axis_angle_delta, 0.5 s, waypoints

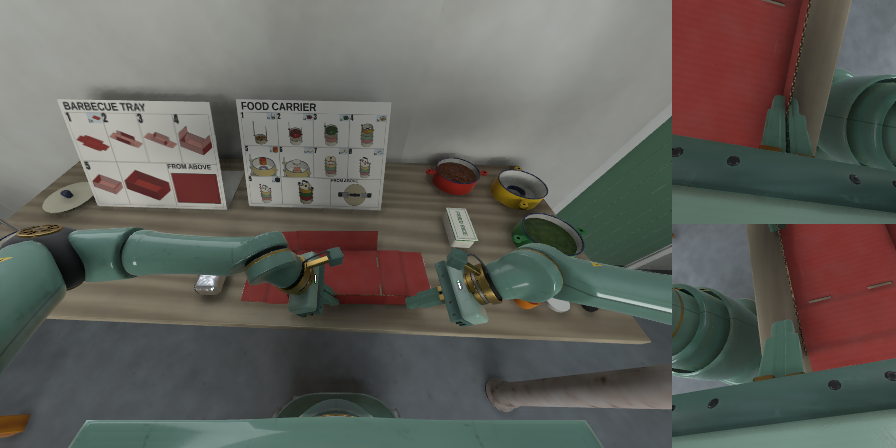R 336 -161 61, 2 70 -72, 100 -3 0, 0. L 354 7 33, 0 -50 -87, -100 1 0, 1. Base. Head 0 52. Camera 173 0 530, 62 0 -78, 0 -100 0

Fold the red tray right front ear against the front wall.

right position: 5.5 1.5 -1.4; rotation: -0.58 -0.08 0.81 0.5
left position: 0.0 0.0 -0.1; rotation: 0.01 0.55 -0.84 0.2; gripper: 0.0
base: 0.0 0.0 0.0
